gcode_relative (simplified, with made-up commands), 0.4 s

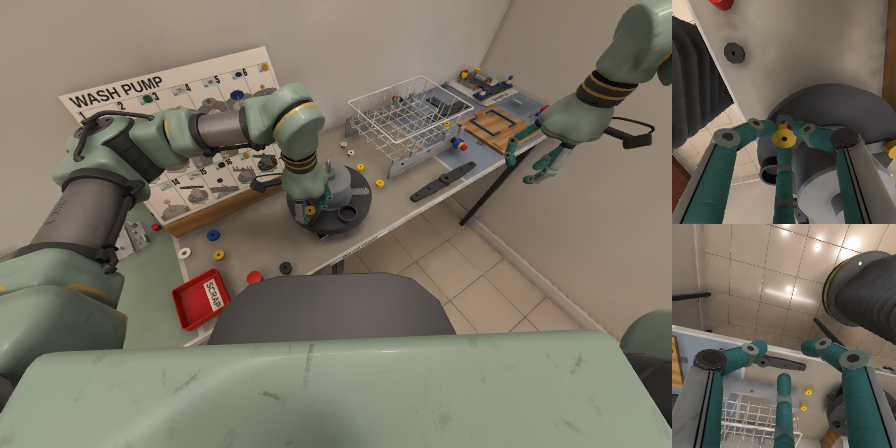R 440 -431 211, 1 0 -100, -23 97 0, 45, tips 0 -30 147, 26 15 146, -26 15 146. L 412 47 117, 0 0 -100, 72 70 0, 21, tips 0 18 146, 16 -9 146, -17 -9 146. Base. Camera 95 -5 555, 53 -2 -85, -4 -100 0

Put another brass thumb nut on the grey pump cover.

T1 G91 G1 X0.0 Y0.0 Z0.0 A0.0 B0.0 C0.0 S44.7
T2 G91 G1 X0.2 Y0.0 Z-4.3 A0.0 B0.0 C0.0 S6.4
